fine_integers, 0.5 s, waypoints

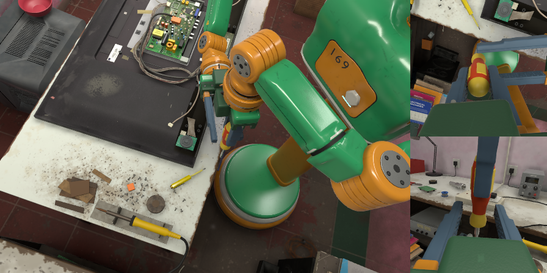R 335 -31 195, 34 94 1, 94 -34 -2, 42. L 341 -22 232, -2 4 -100, -35 -94 -3, 25. Camera 546 141 771, -27 -30 -92, -88 45 11
33532,-3098,19530,-14636,-10009,-14537,4174,34065,-2161,23203,-30571,5488,391,2483

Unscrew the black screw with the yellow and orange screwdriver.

34937,-9953,19786,-14625,-10008,-14539,4174,38256,-4782,20207,-30413,7864,92,0
